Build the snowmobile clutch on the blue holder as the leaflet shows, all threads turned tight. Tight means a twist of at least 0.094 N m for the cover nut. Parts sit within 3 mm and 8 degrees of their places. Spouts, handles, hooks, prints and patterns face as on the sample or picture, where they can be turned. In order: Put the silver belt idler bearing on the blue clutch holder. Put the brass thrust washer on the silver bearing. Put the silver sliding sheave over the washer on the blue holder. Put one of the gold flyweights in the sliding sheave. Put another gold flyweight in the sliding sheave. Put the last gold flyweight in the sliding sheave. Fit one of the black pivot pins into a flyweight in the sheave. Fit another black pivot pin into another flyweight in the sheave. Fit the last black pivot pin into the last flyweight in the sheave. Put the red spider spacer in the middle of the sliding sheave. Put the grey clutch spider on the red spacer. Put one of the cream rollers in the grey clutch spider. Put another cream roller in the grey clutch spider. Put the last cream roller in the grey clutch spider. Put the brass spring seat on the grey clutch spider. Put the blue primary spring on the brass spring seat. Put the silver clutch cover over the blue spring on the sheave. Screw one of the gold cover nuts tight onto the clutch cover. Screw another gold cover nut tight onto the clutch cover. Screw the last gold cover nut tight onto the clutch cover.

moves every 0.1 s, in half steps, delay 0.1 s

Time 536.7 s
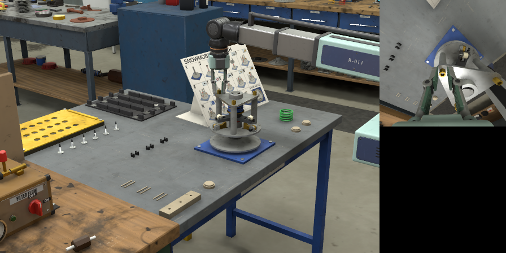C522 R529652715500600500600500506020e548597700

hold
hold
hold
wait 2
R500500500498544501500
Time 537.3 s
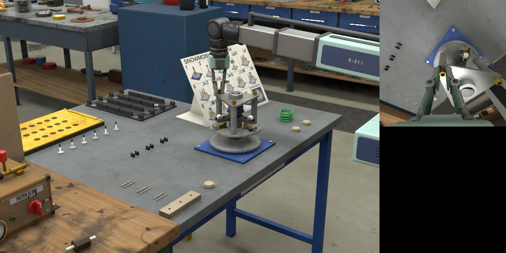C522 R529652715500600500600500506012e548597700

R500502500498588501500
R500502500500624500500
R500502500500640500500
R500502500500644500500
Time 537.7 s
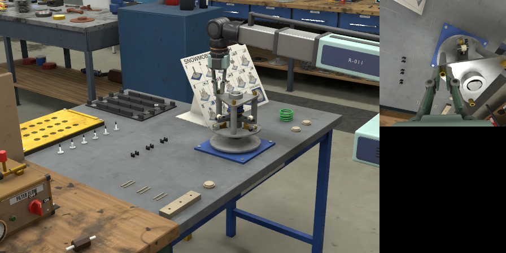C522 R529652715500600500593500464012e548597700

R500502500500646500500
R500502500500646500500
R500502500500646500500
R500502500500648500500
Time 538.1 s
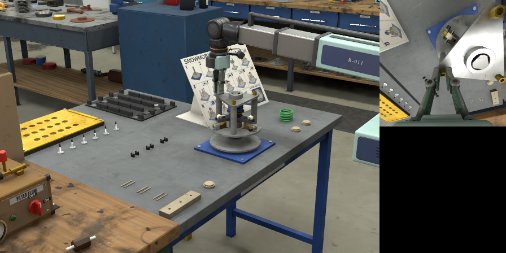C522 R528652715500600500540500409012e548597700

R500502500500648500500
R500502500500648500500
R500502500500646500500
R502502499500646500500
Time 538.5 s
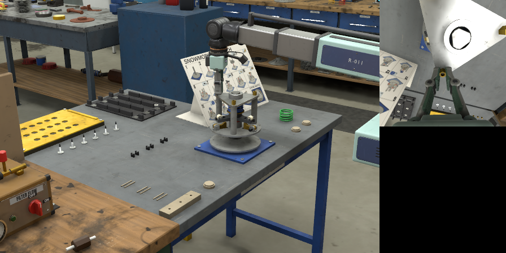C522 R528652715500600500463500407012e548597700

R502502499500646500500
R502502499500648500500
R502502499500648500500
R502502499500648500500
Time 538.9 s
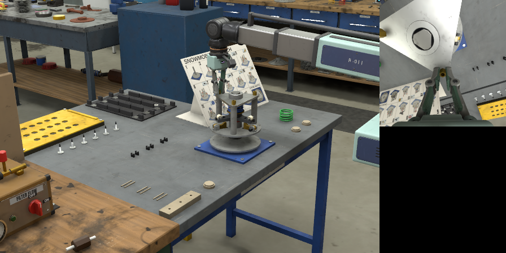C522 R528652716500600500408501460012e548597700

R502502499500642500500
R500502500500618500500
R500502500500588500500
R499502498500566500500
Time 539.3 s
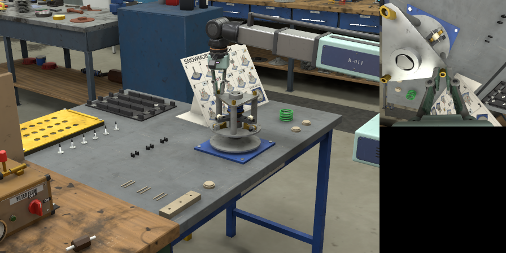C522 R529652716501600500405501531012e548597700

R499502498500552500500
R499502498500536500500
hold
hold
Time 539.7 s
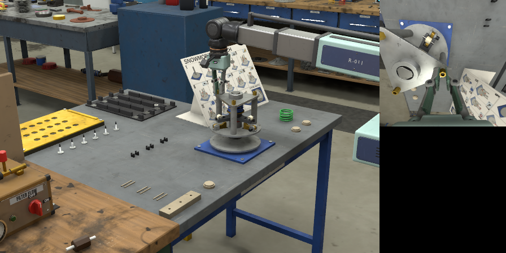C522 R529652716501600500417501555012e548597700

hold
hold
R500502500498500501518
hold
hold
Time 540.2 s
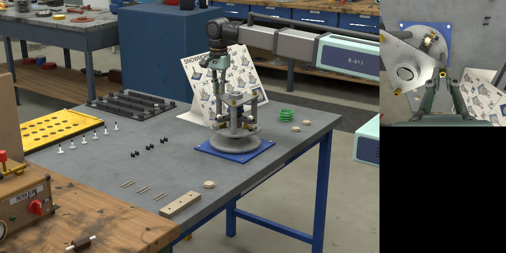C522 R529652716501600500418500557012e548597700

R500500500500500500500
hold
hold
hold
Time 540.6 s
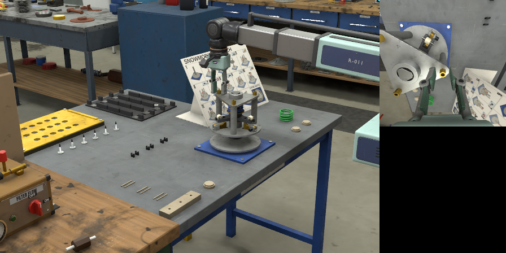C522 R529652715500600500418500557030e548597700

hold
R500498500
R500480500
R502456499
R508420491
R522396480
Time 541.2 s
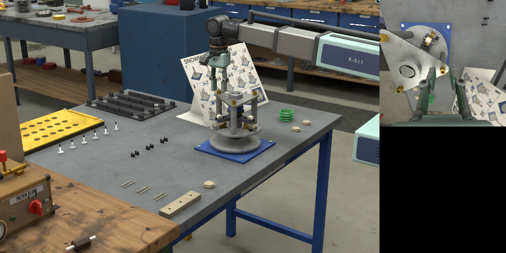C522 R529649715500600500418500557030e548595700

R553392457
R581402435
R602422419
R606440415
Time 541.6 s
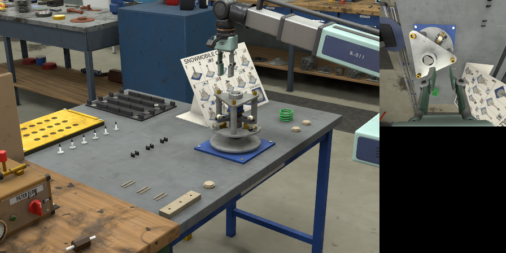C522 R537632709500600500418500557030e554582695

R591458427
R570472446
R541484468
hold
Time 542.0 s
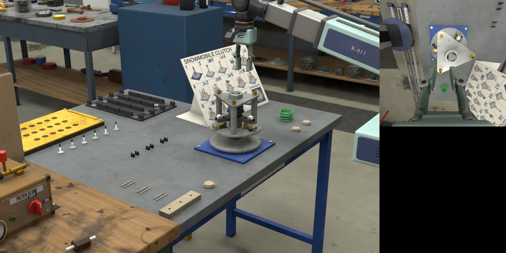C522 R550625698500600500418500557030e568575684

hold
hold
hold
hold
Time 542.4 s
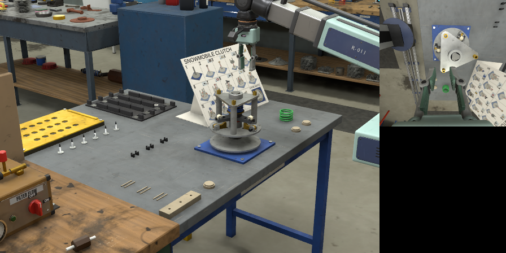C522 R552625697500600500418500557030e571574682

hold
hold
hold
hold
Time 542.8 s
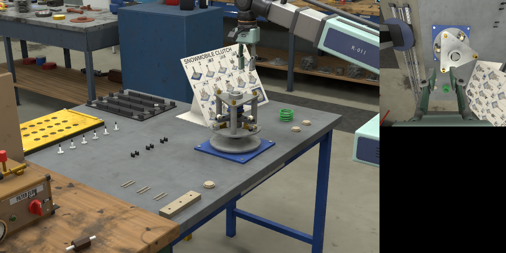C522 R552625697500600500418500557030e571574682

hold
hold
hold
hold
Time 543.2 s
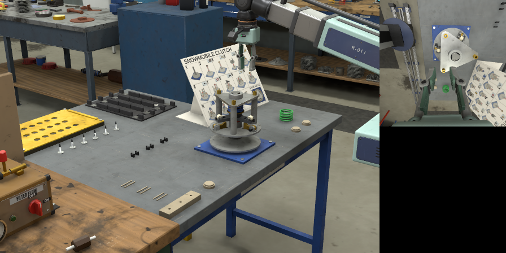C522 R552625697500600500418500557030e571574682

done
